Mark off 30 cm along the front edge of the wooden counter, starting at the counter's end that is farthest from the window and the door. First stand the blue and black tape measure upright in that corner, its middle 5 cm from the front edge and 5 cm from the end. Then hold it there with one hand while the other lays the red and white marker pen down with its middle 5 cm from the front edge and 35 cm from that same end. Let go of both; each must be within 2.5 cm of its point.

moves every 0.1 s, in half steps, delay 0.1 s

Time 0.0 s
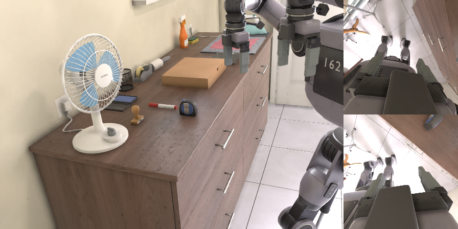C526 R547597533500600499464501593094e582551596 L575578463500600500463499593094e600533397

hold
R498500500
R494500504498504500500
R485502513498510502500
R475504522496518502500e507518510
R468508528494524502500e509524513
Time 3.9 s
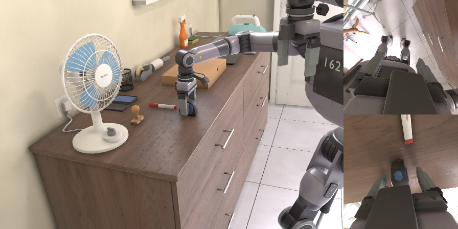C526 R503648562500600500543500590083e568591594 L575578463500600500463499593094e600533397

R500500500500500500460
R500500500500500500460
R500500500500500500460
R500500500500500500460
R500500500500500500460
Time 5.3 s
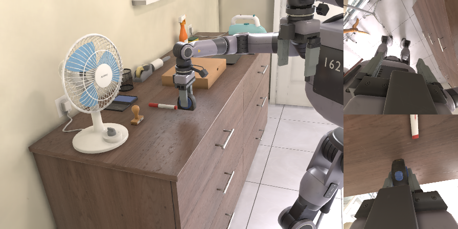C526 R501637551500600500543500590036e562593588 L575578463500600500463500593094e600533397

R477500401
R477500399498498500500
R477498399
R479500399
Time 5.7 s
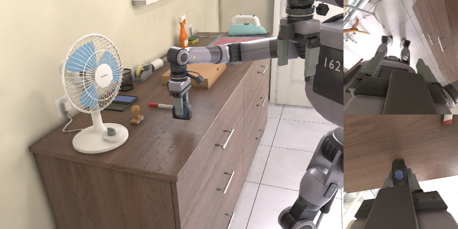C526 R495636530500600500542500591016e550598574 L575578463500600500463500593094e600533397

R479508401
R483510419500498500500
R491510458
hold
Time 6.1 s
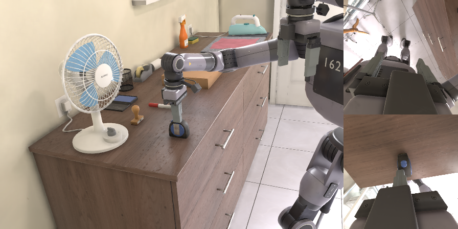C526 R492636514500600500541500591000e544599561 L575578463500600500463499593094e600533397

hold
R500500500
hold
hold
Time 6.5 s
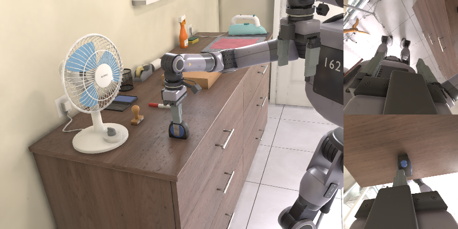C526 R492636513500600500541500591000e544599561 L575578463500600500463499593094e600533397

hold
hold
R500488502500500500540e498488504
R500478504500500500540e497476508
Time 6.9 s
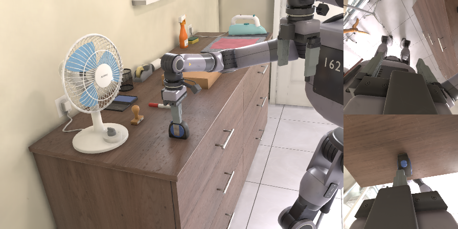C526 R492636514501600500541500591000e544599561 L575578463500600500463499593094e600533397

R505474508500500500540e499472514
R509480511500498500540e503482516
R509488513500498500540e505486518
R507496512500500500540e505488516
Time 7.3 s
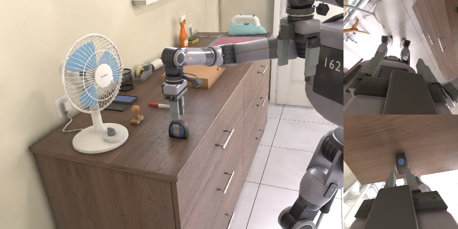C526 R494631516500600500541500591040e544594565 L575578463500600500463499593094e600533397

R502498506500500500540
R502498502500500500513
hold
R500500500
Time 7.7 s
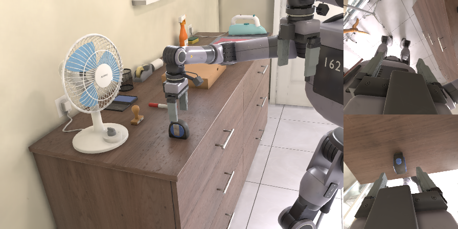C526 R494631517500600500541500591083e544593566 L575578463500600500463499593094e600533397

R498504500
R498516500
R498534500
R496550498
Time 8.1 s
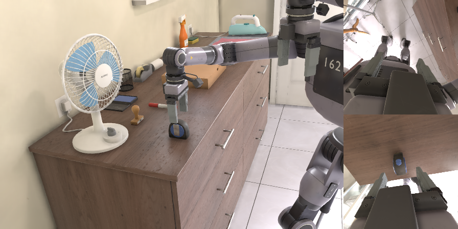C526 R494633517500600500541500591083e544593566 L575578463500600500463499593094e600533397

R496560498500502500500
R496554500
R498542500
R500528500
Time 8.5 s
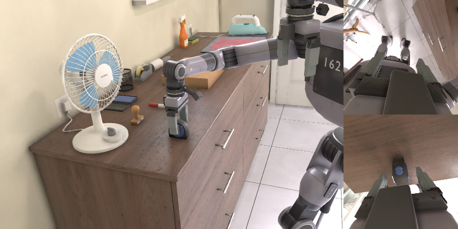C526 R493645517500600500542500591083e545598566 L575578463500600500463499593094e600533397

R500518500
hold
R500502500
R500500500500500500460
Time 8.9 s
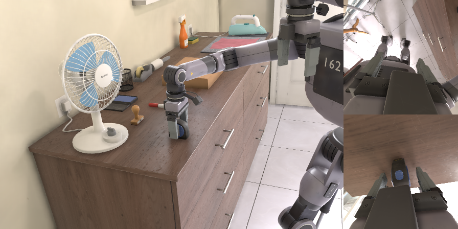C526 R493648517500600500542500591083e546599566 L575578463500600500463499593094e600533397

R500500500500500500460
R500500500500500500460
R500500500500500500460
R500500500500500500460
R500500500500500500462
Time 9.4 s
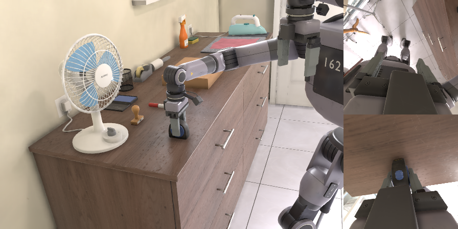C526 R493648517500600500542500591036e546599566 L575578463500600500463499593094e600533397

hold
hold
R500480500
R500460496
R492446474
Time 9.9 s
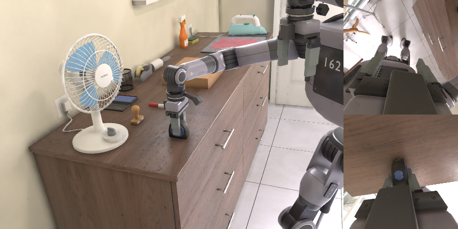C526 R493647517500600500542499591036e546599566 L575578463500600500463499593094e600533397

R489446449
R483466425
R478490409
R477502403
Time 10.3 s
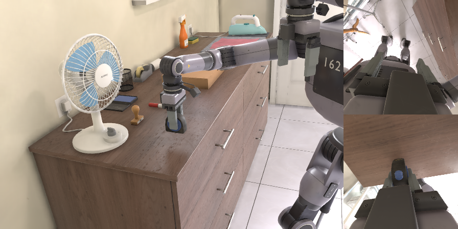C526 R491637507500600500542500591036e541595557 L575578463500600500463500593094e600533397

R477504403498498502500
R478512407
R480520413
R483526431
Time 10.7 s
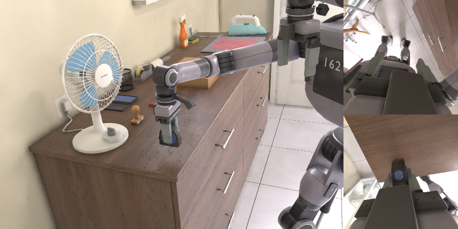C526 R486639487500600500541500591036e537594537 L575578463500600500463500593094e600533397

R487524451
R492518470
R495512484
R497506492
